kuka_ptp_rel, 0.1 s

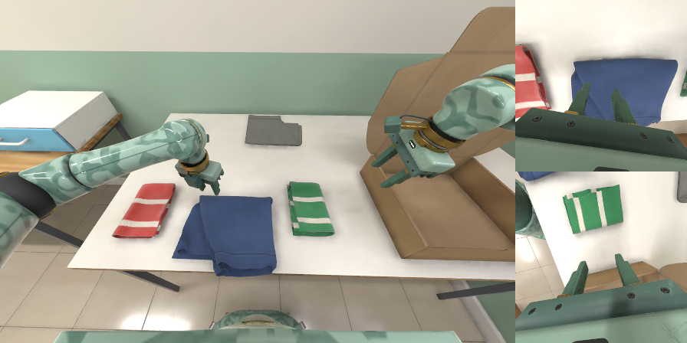R joints 133 71 -124 121 -107 85 -69, 434 -312 240, 16 14 -98, 99 0 16, 50. L joints 74 38 -74 110 106 -114 87, 465 150 130, 8 -3 -100, -31 -95 1, 40. Torso joints 313. Base. Head 0 49. Camera 154 1 566, 66 0 -75, 0 -100 0

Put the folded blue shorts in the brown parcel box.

R: PTP_REL {A1 0.06, A2 0.15, A3 -0.02, A4 0.07, A5 -0.04, A6 0.04, A7 -0.08}
L: PTP_REL {A1 0.06, A2 -0.04, A3 -0.05, A4 0.09, A5 0.03, A6 -0.06, A7 0.16}
SET_base({forward 0.6, left 19.7, turn_left 0.00})
